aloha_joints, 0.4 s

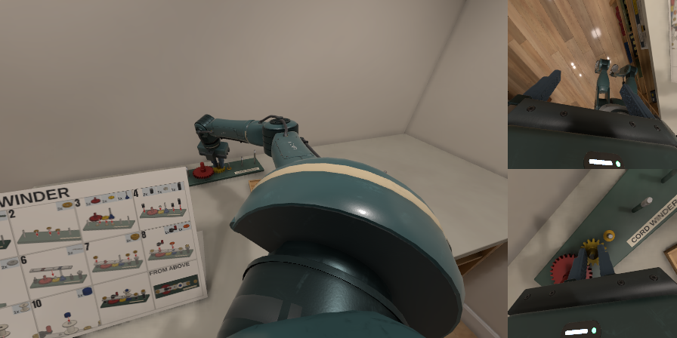R joints 75 67 -82 55 -109 75 72, 487 -648 45, 7 -30 -95, -98 -18 -1, 21. L joints -3 124 33 118 -46 96 -138, 306 294 338, 0 0 -100, 0 -100 0, 110. Torso joints 346. Base. Head -66 34. Camera 66 -81 493, 34 -75 -56, -91 -41 0
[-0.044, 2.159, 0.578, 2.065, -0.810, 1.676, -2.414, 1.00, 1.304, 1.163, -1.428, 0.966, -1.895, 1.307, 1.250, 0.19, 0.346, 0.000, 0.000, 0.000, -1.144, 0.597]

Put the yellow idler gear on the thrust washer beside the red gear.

[-0.045, 2.160, 0.579, 2.064, -0.809, 1.675, -2.414, 1.00, 1.301, 1.158, -1.426, 0.951, -1.885, 1.306, 1.230, 0.32, 0.346, 0.000, 0.000, 0.000, -1.144, 0.597]
